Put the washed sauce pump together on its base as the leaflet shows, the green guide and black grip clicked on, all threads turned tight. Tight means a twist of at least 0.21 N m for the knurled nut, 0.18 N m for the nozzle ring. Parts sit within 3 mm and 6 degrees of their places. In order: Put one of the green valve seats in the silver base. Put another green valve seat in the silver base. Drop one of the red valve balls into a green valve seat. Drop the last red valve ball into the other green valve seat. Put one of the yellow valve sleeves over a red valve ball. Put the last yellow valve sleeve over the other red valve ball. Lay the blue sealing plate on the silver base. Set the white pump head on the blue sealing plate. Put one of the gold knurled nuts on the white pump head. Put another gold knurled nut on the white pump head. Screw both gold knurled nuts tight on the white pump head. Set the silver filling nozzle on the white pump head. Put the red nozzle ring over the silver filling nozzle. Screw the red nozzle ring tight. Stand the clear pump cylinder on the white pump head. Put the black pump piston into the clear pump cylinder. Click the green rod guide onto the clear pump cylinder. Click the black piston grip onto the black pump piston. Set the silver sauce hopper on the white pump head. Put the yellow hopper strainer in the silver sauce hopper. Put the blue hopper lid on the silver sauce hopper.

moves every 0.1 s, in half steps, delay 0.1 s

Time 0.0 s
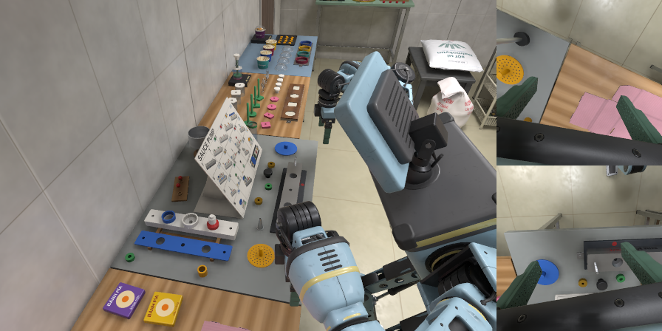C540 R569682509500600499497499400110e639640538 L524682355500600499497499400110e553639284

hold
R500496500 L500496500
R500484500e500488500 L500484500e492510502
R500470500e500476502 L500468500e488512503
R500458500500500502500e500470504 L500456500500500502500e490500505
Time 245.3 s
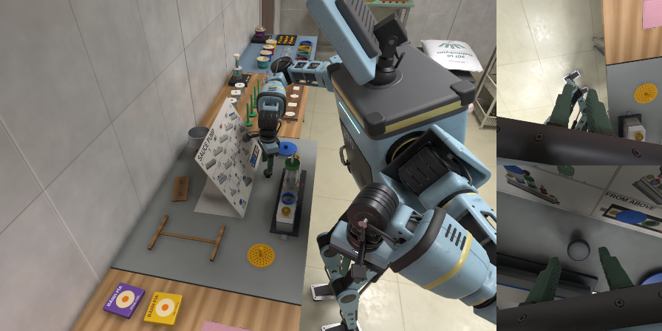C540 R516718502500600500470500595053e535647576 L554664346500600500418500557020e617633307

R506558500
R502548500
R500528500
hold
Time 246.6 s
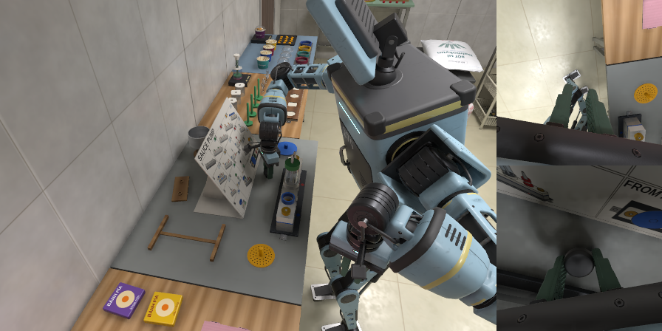C540 R517726502500600500470500595036e535651575 L554664346500600500418500557020e617633307

R502412500500498500500e497456510
R502400500502496500500
R502396500502494500500
R502396500500494498500
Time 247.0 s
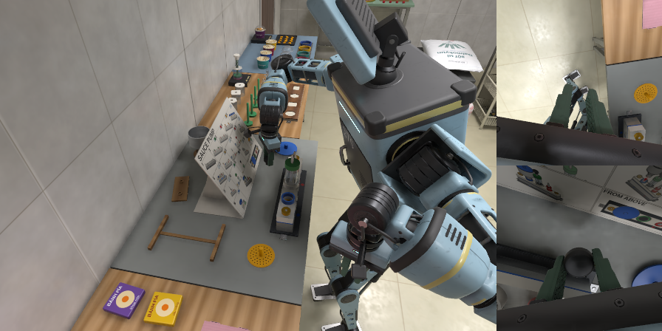C540 R517708502499600500468500595036e535644577 L554664346500600500418500557020e617633307

R502394500500496498500
R504396498500496500500
R509398487500494500500e483452489
R518404475e473452478
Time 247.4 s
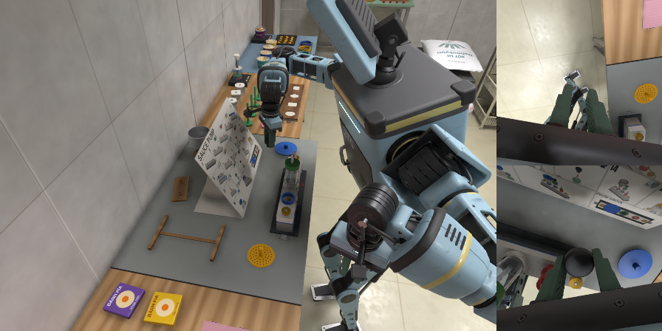C540 R517685502499600499464500593036e534635578 L554664346500600500418500557020e617633307

R533418454502496500500e453460457
R546438435500494500500e442468439
R553462423500494500500e435472422
R557482416500496498500
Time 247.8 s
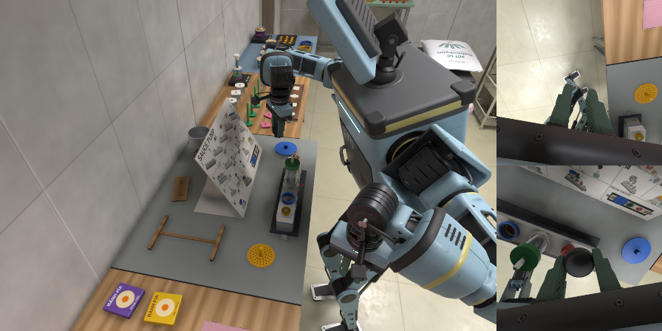C540 R525669491499600500461500592036e525626569 L554664346500600500418500557020e617633307

R559494416500496498500
R555498422498496500500
R542500439
R529502458
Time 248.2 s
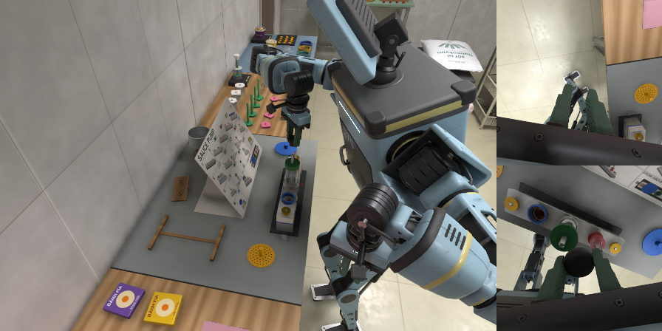C540 R537667474499600500458500591036e512622548 L554664346500600500418500557020e617633307

R515500479500498498500
R504500494
hold
hold
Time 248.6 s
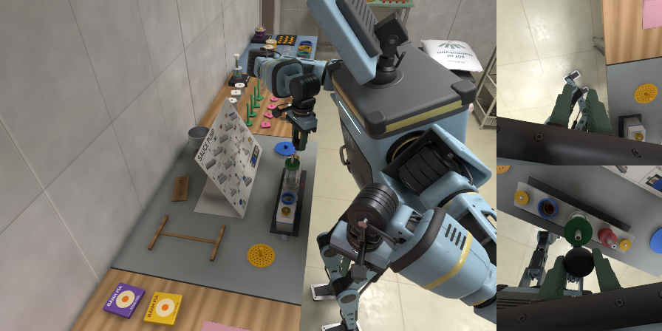C540 R540668470500600500457500591036e509622540 L554664346500600500418500557020e617633307

R490510499
R482518495498500500500
R480520493
R484518495498500500500
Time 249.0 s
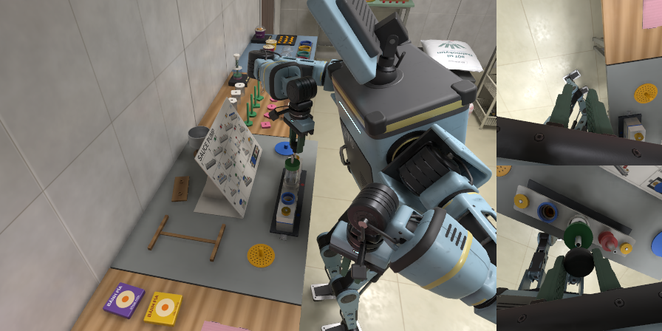C540 R537670469500600499458501591036e509623541 L554664346500600500418500557020e617633307

R492516497
R498514498
hold
hold
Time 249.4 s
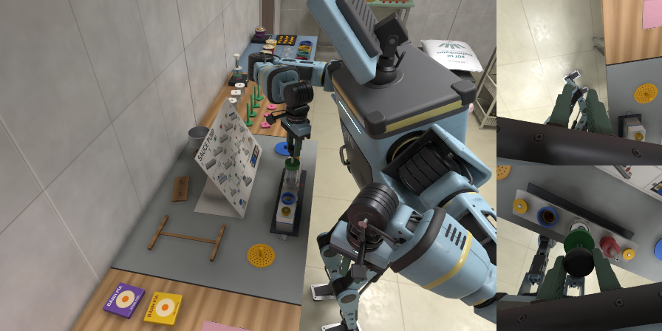C540 R536673469500600499457501590036e509626541 L554664346500600500418500557020e617633307

hold
R500508500
R500514500
R500518500
R500518500
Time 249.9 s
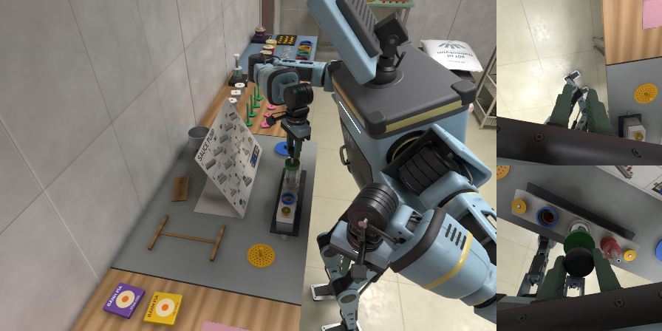C540 R536675469500600499457501590036e509628541 L554664346500600500418500557020e617633307

R500518500
R500520500
R500522500
R500522500500500498500
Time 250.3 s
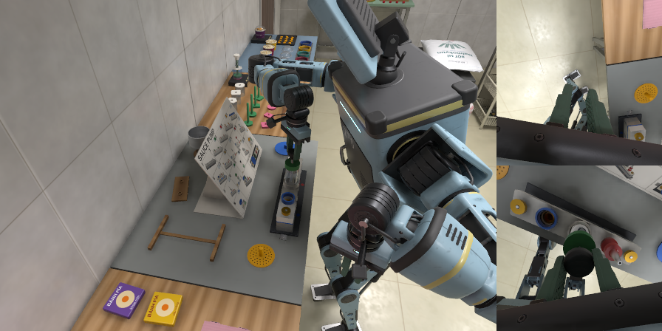C540 R536676469500600499457501590036e509628541 L554664346500600500418500557020e617632307

hold
hold
R500510500
R502502500498500498512
R502500500
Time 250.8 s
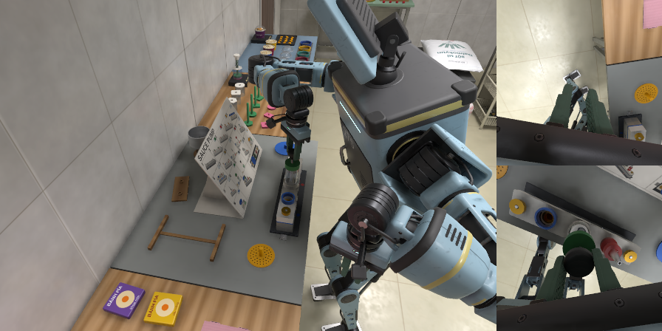C540 R536676469500600499457501590036e509629541 L554664346500600500418500557020e617633307

hold
R500498500
hold
hold
Re500488500
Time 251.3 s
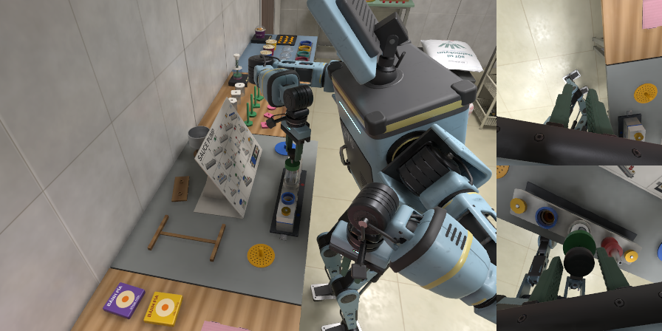C540 R536676469500600498457502590048e509629542 L554664346500600500418500557020e617633307

Re500466502
Re504448502
Re506438502
Re508438501
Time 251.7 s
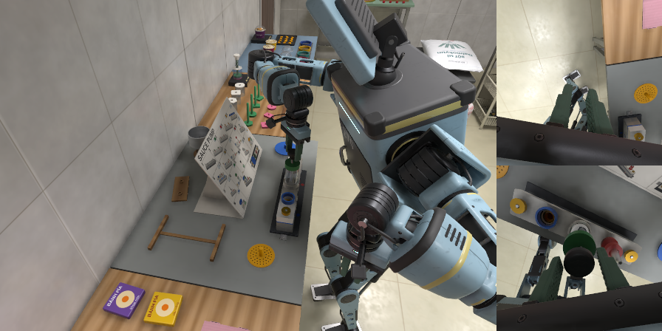C540 R536677469500600498458502591048e509623542 L554664346500600500418500557020e617633307

Re510440497
R500498498e512436493
Re512442493
R502500500e513446491
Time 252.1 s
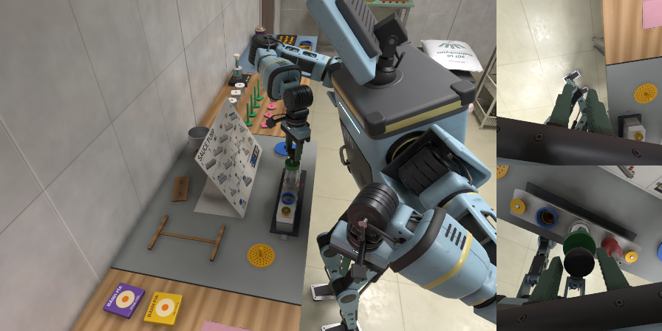C540 R536676469500600498458502591048e512606541 L554664346500600500418500557020e617633307

hold
hold
hold
R498494500
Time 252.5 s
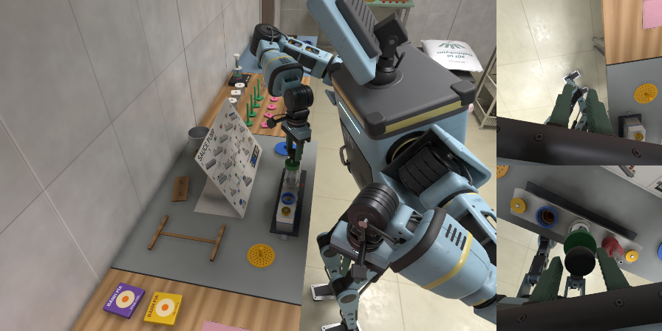C540 R536676469500600498458502591048e513602541 L554664346500600500418500557020e617633307

R498468500
R494438506502498500540
R473428524502496500540
R449436543500496500540
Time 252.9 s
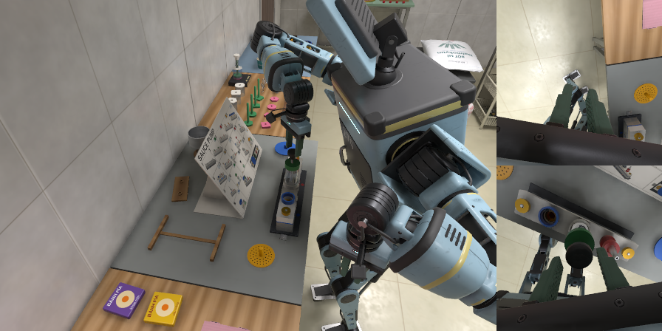C540 R535669469500600499457501590049e515599543 L554664346500600500418500557020e617633307

R430456561500496500540
R418476569502494500532e537518574
R414492569502494500500e534522564
R414498567502494500500
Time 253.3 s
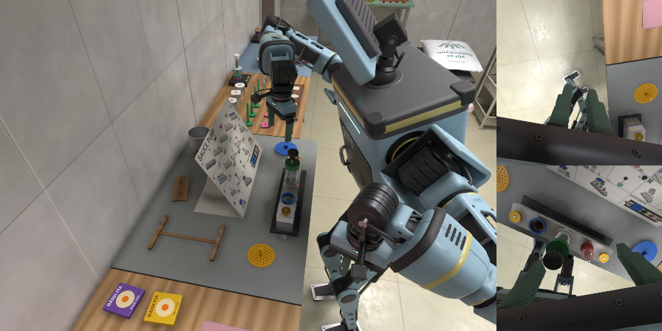C540 R521659481500600499454502589107e523600558 L554664346500600500418500557020e617633307

R414500569502494500500
R414500569500496500500
R414500569500496500500
R414500569502494502500
